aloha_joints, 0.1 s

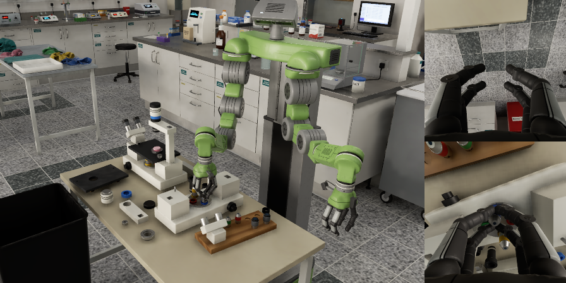R joints -34 18 19 81 104 165 157, 468 66 108, 0 -1 -100, 95 -30 0, 0, tips 19 -7 146, 18 6 146, -18 6 147, -18 -7 147. L joints 60 -2 84 27 127 140 60, 312 604 177, 0 0 -100, -99 10 0, 35, tips 18 25 147, 18 -25 147, -18 -25 147, -18 25 147. Torso joints 654. Base. Camera 1370 1241 976, -57 -72 -39, -79 62 2
[1.056, -0.029, 1.462, 0.468, 2.208, 2.437, 1.047, 0.28, 0.018, 0.025, 0.147, 0.018, -0.025, 0.147, -0.018, -0.025, 0.147, -0.018, 0.025, 0.147, -0.600, 0.319, 0.323, 1.422, 1.823, 2.879, 2.735, 0.00, 0.019, -0.007, 0.146, 0.018, 0.006, 0.146, -0.018, 0.006, 0.147, -0.018, -0.007, 0.147, 0.654, 0.000, 0.000, 0.000]

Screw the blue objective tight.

[1.056, -0.031, 1.464, 0.468, 2.208, 2.438, 1.046, 0.28, 0.018, 0.025, 0.146, 0.018, -0.025, 0.146, -0.018, -0.025, 0.146, -0.018, 0.025, 0.146, -0.595, 0.252, 0.462, 1.340, 1.869, 2.836, 2.280, 0.00, 0.019, -0.011, 0.146, 0.018, 0.009, 0.146, -0.018, 0.007, 0.145, -0.018, -0.008, 0.145, 0.654, 0.000, 0.000, 0.000]
